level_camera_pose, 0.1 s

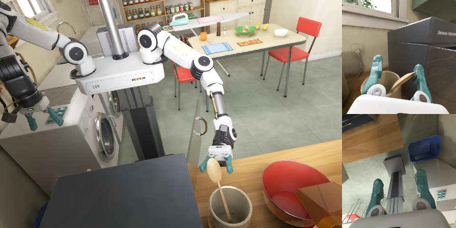R -461 372 496, 0 100 0, -99 0 -13, 72. L 68 513 375, -35 -22 -91, -92 25 30, 68. Camera 743, -8 61 79, 99 13 0
R385593374500600500401500487072 L517628344465478409408525530068

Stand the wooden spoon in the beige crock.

L517629345465477409408525530068
